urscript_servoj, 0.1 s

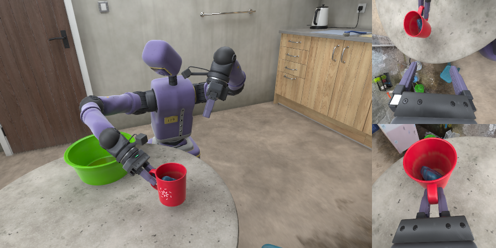R joints -40 126 51 81 147 -36 129, 566 -191 83, 55 58 -60, 74 -68 3, 14. L joints 130 12 -60 55 95 -99 -63, 506 0 230, 23 -44 -87, -87 30 -39, 68. Torso joints 50. Camera 1130 -261 525, -86 26 -44, 32 95 -5
servoj([-0.7003, 2.2030, 0.8972, 1.4114, 2.5736, -0.6285, 2.2495]) # right
rq_move(201) # right
servoj([2.2637, 0.2105, -1.0518, 0.9589, 1.6631, -1.7313, -1.0978]) # left
rq_move(0) # left
set_torso([0.050])

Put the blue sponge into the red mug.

servoj([-0.7892, 2.2277, 0.9297, 1.3324, 2.6186, -0.6189, 2.2118]) # right
rq_move(253) # right
servoj([2.2645, 0.2096, -1.0522, 0.9575, 1.6631, -1.7328, -1.0974]) # left
